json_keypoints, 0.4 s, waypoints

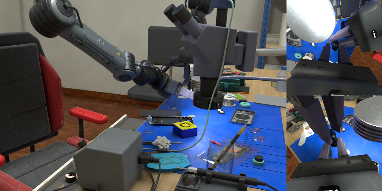R 379 135 823, 42 79 -45, 88 -47 0, 22. L 383 139 868, 0 0 -100, -95 -31 0, 26. Base. Camera 946 -873 1160, -59 76 -29, 79 62 2
{"right": {"points": [329.3, 40.5, 877.7, 360.7, 144.9, 823.5, 398.0, 125.1, 823.3]}, "left": {"points": [382.6, 139.3, 987.8, 361.2, 132.2, 867.7, 405.1, 146.4, 867.9]}, "base": [0.0, 0.0, 0.000]}

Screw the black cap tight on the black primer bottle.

{"right": {"points": [329.2, 41.2, 878.8, 370.6, 140.1, 824.1, 388.4, 130.6, 824.0]}, "left": {"points": [382.6, 139.6, 996.0, 361.2, 132.6, 875.9, 405.1, 146.8, 876.1]}, "base": [0.2, 0.0, -0.001]}
